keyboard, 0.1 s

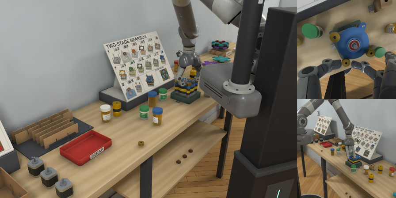R 222 540 1300, 9 99 5, 89 -10 45, 24, tips 0 -25 158, 30 114 165, 0 23 160, -30 116 164. Base. Camera 647, 1 44 90, 100 -1 0

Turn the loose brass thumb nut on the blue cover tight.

> q11
